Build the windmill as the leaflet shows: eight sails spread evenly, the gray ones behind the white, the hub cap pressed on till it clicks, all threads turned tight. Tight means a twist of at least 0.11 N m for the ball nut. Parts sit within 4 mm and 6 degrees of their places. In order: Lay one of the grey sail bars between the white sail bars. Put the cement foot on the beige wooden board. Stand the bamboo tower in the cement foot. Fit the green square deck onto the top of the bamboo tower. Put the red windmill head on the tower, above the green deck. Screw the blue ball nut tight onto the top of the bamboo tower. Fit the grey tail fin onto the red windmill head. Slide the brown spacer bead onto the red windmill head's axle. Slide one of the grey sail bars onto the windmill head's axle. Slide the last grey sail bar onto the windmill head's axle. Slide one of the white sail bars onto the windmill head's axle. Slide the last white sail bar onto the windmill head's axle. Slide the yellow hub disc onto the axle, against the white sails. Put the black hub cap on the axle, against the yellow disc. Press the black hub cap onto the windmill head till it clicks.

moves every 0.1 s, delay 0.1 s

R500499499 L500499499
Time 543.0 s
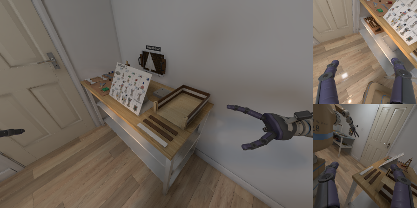C537 R572565312401507511509470595127t500426646i500574647e640558243 L377566296492573568593481532126t500575646i500426647e384499195 E504537

E510501
E535504
E569507
E602510
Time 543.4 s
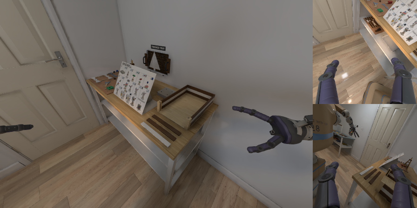C537 R578565307402507518515470594127t500426646i500574647e640558234 L382566305496573568595481526126t500575646i500426647e382499203 E508537

R499498499 E623512
E627513
E611511
R499499499 E580508
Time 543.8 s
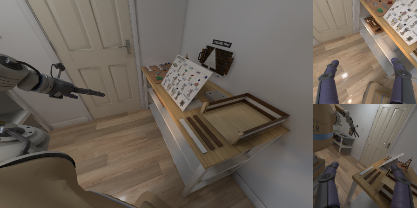C540 R607563257426507567562470573127t500426646i500574647e623557162 L439564357532573560594481473126t500575646i500426647e386498269 E539540

hold
hold
hold
hold
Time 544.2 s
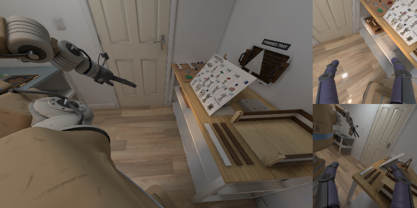C541 R610563240437507577573470562127t500426646i500574647e611556144 L459564365541573554589481459126t500575646i500426647e394498287 E548541

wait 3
R499497499 L499497500
R499493499e500496502 L499493500e497499502
R499486499e500491503 L499487499e494496504
R499480500e500485504 L499481499e494490504
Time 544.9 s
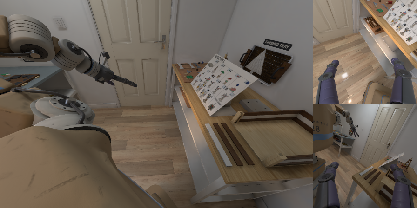C541 R610563240437507577573470562127t500426646i500574647e611556144 L460564365541573554589481459126t500575646i500426647e393498287 E548541

R498475500e500483504 L499476499e495486503
R498473500e500482504 L499473500e496483502
R499476499e500482503 L499476500e497483503
R500477499e500481503 L499478500e497483503
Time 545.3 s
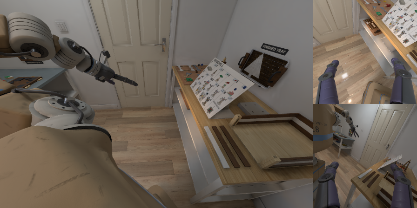C541 R611561241437507577573470562127t500426646i500574647e612557146 L460562366541573554589481458126t500575646i500426647e392500289 E548541

R499479499e500481503 L499480499e497483503
R499479500e500481503 L499479499e497482503
R499478500e500480503 L499478499e498482503
R499478499e500480502 L499478500e498482503
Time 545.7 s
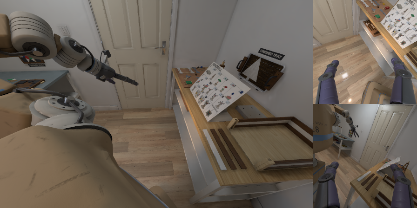C541 R612561242437507577573470562127t500426646i500574647e612557148 L461562366541573554589481458126t500575646i500426647e392501290 E548541

R499481499e500481502 L499481500e498483504
R499480499e500482502 L499480499e498483503
R499479500e500481503 L499479499e498483503
R498478499e500480503 L499478499e498482503
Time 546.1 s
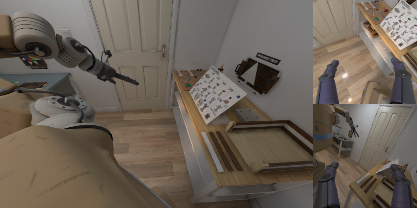C541 R612561242437507577573470562127t500426646i500574647e613558149 L461562367541573554589481459126t500575646i500426647e392503292 E548541

R498477499e500479503 L500477500e498481503
R499477499e500480502 L500478500e499481503
R499479500e500481503 L499480499e498483503
R499482500e500481503 L499482499e497484504
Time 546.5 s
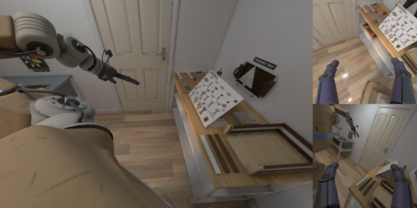C541 R613561242437507577573470562127t500426646i500574647e613558150 L462562368541573554589481458126t500575646i500426647e391504293 E548541

R499486499e500483503 L499486499e497487505
R499491499e500490503 L499491499e498493505
hold
hold
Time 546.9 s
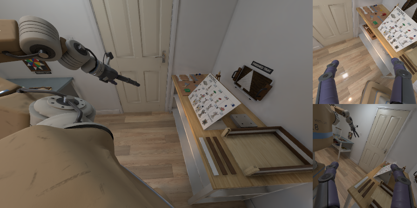C541 R613564243437507577573470562127t500426646i500574647e613561151 L462565368541573554589481458126t500575646i500426647e391508295 E548541

hold
hold
L499499500
B500501499
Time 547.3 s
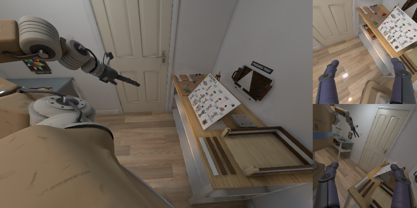C541 R613563243437507577573470562127t500426646i500574647e613561151 L462564368541573554589481459126t500575646i500426647e391508295 E548541

B500505496
B500511491
L498499500 B501518486
B501523481
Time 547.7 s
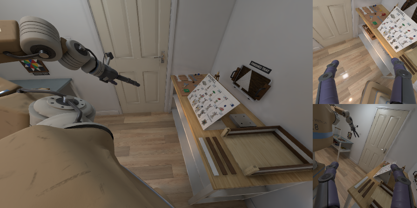C541 R613564243437507577573470562127t500426646i500574647e613561152 L462564368541573554589481458126t500575646i500426647e390508296 E548541

B502528477
B502534473
B503539469
B503544464
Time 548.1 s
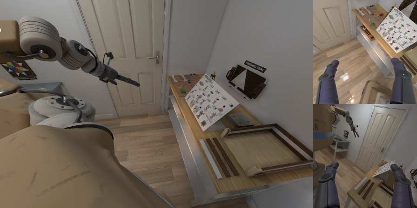C541 R613564243437507577573470562127t500426646i500574647e613561152 L462564368541573554589481459126t500575646i500426647e390508296 E548541

B503550460
B504554456
B504557454
B505561451
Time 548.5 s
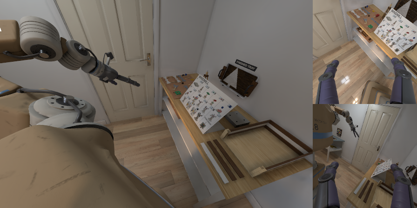C541 R613563243437507577573470562127t500426646i500574647e614561151 L462564368541573554589481459126t500575646i500426647e391507296 E548541

B505565447
B506568445
B506569444
B506571442
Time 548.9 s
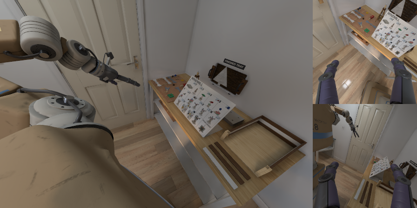C541 R613563243437507577573470562127t500426646i500574647e614561151 L463565368541573554589481459126t500575646i500426647e391507296 E548541

B506575439
B507576438
B507576439
B507578437
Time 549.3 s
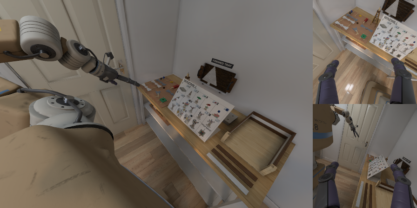C541 R613563243437507577573470562127t500426646i500574647e614561152 L462564368541573554589481459126t500575646i500426647e391507296 E548541

B507576438
B507575439
B507576439
B506575439
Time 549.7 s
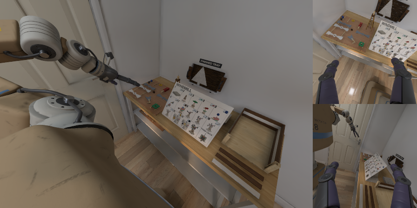C541 R613563243437507577573470562127t500426646i500574647e618561151 L462564368541573554589481459126t500575646i500426647e392507290 E548541

B506573441
B506571443
B506569444
B506565447
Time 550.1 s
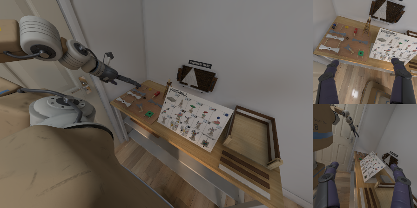C541 R613563243437507577573470562127t500426646i500574647e618561151 L463565368541573554589481459126t500575646i500426647e392507291 E548541

B505562450
B505560452
B504554456
B503550460
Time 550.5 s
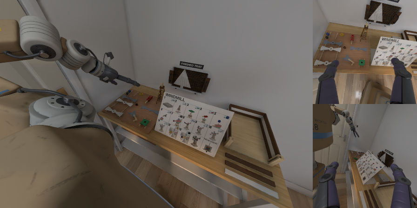C541 R613563243437507577573470562127t500426646i500574647e614561151 L463565368541573554589481459126t500575646i500426647e391507295 E548541

B503546463
B503542466
B503536470
B502531475
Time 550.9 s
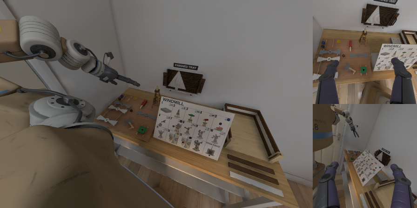C541 R613563243437507577573470562127t500426646i500574647e614561151 L463565368541573554589481459126t500575646i500426647e391507295 E548541

B501525480
B501520484
B501513489
B500508494
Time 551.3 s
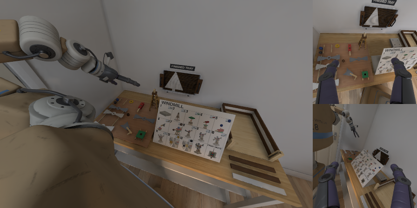C541 R613563242437507577573470562127t500426646i500574647e615561151 L462565368541573554589481459126t500575646i500426647e391507294 E548541

hold
hold
hold
hold
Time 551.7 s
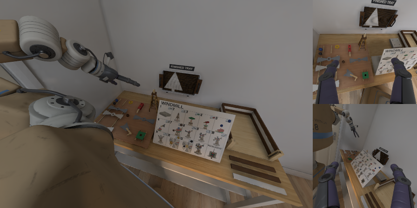C541 R613563243437507577573470562127t500426646i500574647e613561151 L462564368541573554589481459126t500575646i500426647e391508295 E548541

hold
hold
hold
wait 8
L501509503498500496500t500491500i500510500
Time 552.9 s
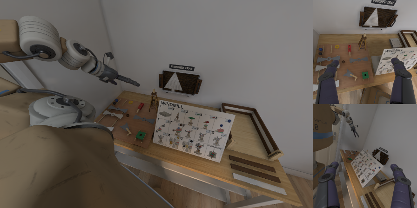C541 R613563243437507577573470562127t500426646i500574647e613561151 L462564368541573554589481459126t500575646i500426647e391508295 E548541

L502521507495500493500t500488500i500512500
L504536514491499490500t500489500i500511500
L506545519489498489500t500492500i500511500
L508552523487496489500t500493500i500511500
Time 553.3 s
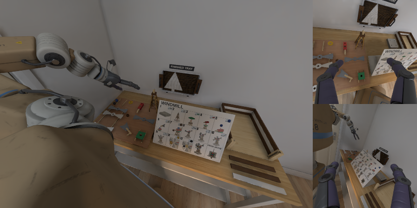C541 R613563243437507577573470562127t500426646i500574647e614561151 L465578373550573546586465463105t500561646i500440647e389517304 E548541

L509556525486494490500i500511500
L509557525486493492500t500494500i500511500
L510558526486491494500t500494500i500511497
L510556525485488496500t500493500i500511493
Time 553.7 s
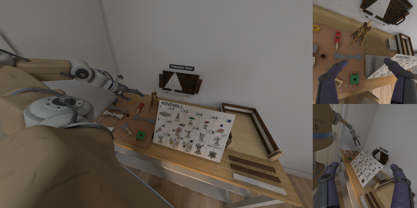C541 R613563243437507577573470562127t500426646i500574647e613561151 L469602383555575536583449480083t500554646i500454646e395527321 E548541

L511556526483486497500t500492500i500512487
L511554524482484498500t500492498i500510487
L511553522482481500500t500492495i500504494
L509545518482479503500t500492491i500502495
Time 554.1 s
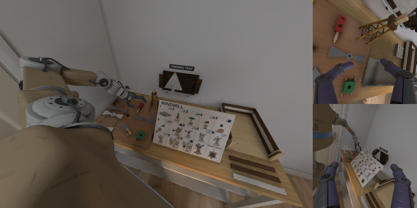C541 R613563242437507577573470562127t500426646i500574647e613561151 L474626393551582527583445512059t500543644i500467633e408538337 E548541

L508537513482477505500t500491489
L507528508483477506500t500496494
L505521503485477507500t500497496
L504514499485476509500t500498496
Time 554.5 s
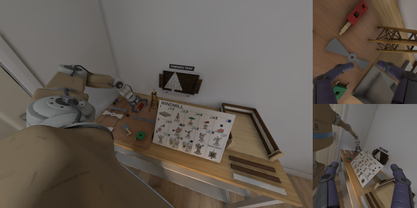C541 R613563242437507577573470562127t500426646i500574647e613561150 L476640397537591519576459550051t500536635i500468630e421547346 E548541

L503509496486476511500t500497495
L502506493488477512500t500499501i500504499
L502504491490477513500t500501502i500500501e534504512
L501503491492477515500t500499500i500501500
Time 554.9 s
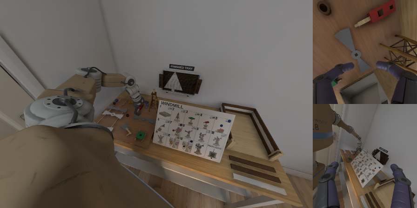C541 R613563242437507577573470562127t500426646i500574647e613561150 L477644395516598511559482579048t500534633i500470630e433550351 E548541

L501504492493477516500i500498501
L501507492495479516500t500499497i500499500
L500510494497483514500
L500514496499490509500t500500499
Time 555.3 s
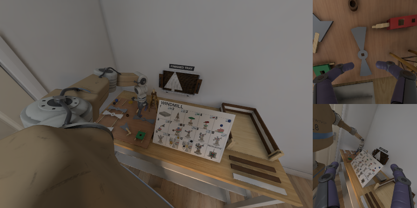C541 R613563242437507577573470562127t500426646i500574647e613561150 L476647392493600504534498594048t500533631i500468631e450553354 E548541

L499515498500496504500
L499510499500499502500
L499503499
hold
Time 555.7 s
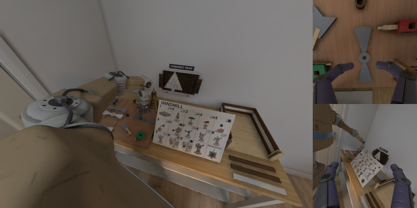C541 R613563242437507577573470562127t500426646i500574647e613561150 L476652392488599503531500595048t500533630i500468631e455556353 E548541

hold
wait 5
L499497498
hold
hold
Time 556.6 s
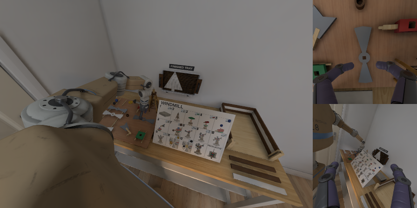C541 R613563242437507577573470562127t500426646i500574647e613561150 L476651392488599504531500595048t500533630i500468631e454556353 E548541

hold
L498506498t500496500i500505500
L498513498
L498518499i500505500
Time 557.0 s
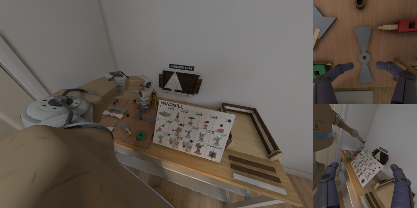C541 R613563242437507577573470562127t500426646i500574647e613561150 L476653392488599504531500595044t500531630i500470631e455558353 E548541

L498518499t500494500i500505500
L499516499t500494500i500505500
L499512499i500505500
L499506498i500505500
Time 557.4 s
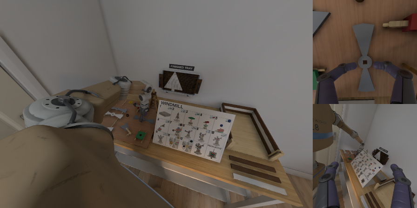C541 R613563242437507577573470562127t500426646i500574647e613561150 L476661392488599503531500595032t500524630i500476631e460562351 E548541

Lt500498500i500505500
L499498499t500498500i500505500
Lt500497500i500505500
Lt500496500i500505500
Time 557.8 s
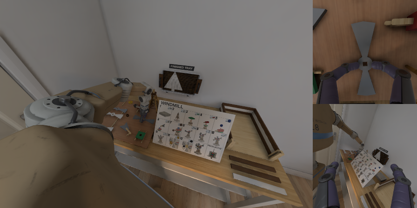C541 R613563242437507577573470562127t500426646i500574647e613561150 L475662392488599504531500595024t500522630i500482631e460562351 E548541

Lt500496500i500505500
Lt500499500i500502500
Lt500497497i500507496
Lt500493495i500513492
Lt500489493i500518488
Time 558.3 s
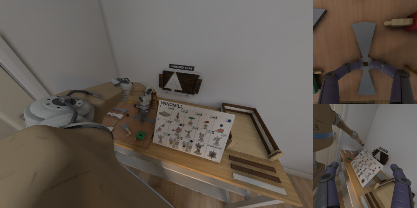C541 R613563242437507577573470562127t500426646i500574647e613561150 L475662392488599504531500595019t500520630i500484631e460562351 E548541

L499497499i500518489
L499489499t500487493i500519489
L499478499
L499470498500500499500
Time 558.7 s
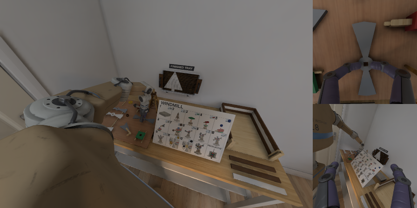C541 R613563242437507577573470562127t500426646i500574647e613561150 L476659392488599504531500595019t500520631i500484630e457560352 E548541

L496467499499500497500
L482468503496499493500
L466470507494499488500
L450479507494499488500
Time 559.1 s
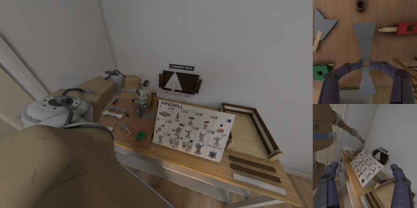C541 R613563242437507577573470562127t500426646i500574647e613561150 L471647393495600501531501595019t500520631i500485631e444552353 E548541

L438489506494499491500
L435497503495499495500
L434500501496500497500
L435501496
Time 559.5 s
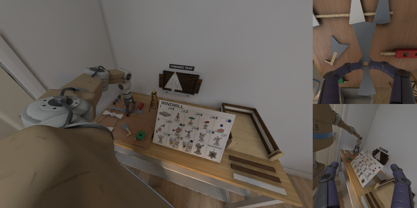C541 R613563242437507577573470562127t500426646i500574647e613561150 L447643395507600493530505595019t500520631i500485631e437551352 E548541

L436503492499500501500
L435505488500500503500
L438507486502501504500
L444511482504501507500
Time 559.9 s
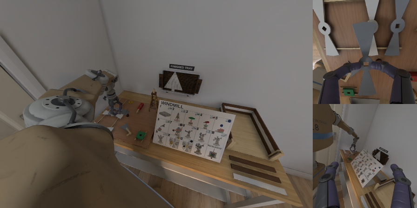C541 R613563242437507577573470562127t500426646i500574647e613561150 L420645392506600492530506595019t500520631i500485631e430554349 E548541

L453514483506501508500
L470514489508500508500
L487515494507500506500
L497516497
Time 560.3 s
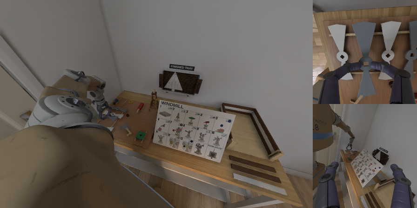C541 R613563242437507577573470562127t500426646i500574647e614561151 L404652387495600500531502595019t500520631i500485630e416549342 E548541

L500515498
L500514499
L499512499
L500507498
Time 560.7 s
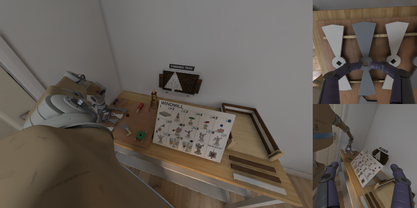C541 R613563242437507577573470562127t500426646i500574647e613561150 L403659387494600501531500595019t500520631i500485630e418554343 E548541

hold
L500499499
hold
hold
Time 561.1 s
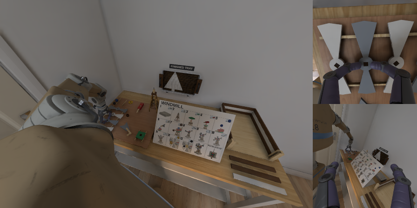C541 R613563242437507577573470562127t500426646i500574647e613561151 L403660387494600502531500595019t500520630i500484631e418555343 E548541

Lt500490495i500515493
Lt500497499i500505498
Lt500501500i500499500
Lt500504500i500497500
Lt500506500i500494500
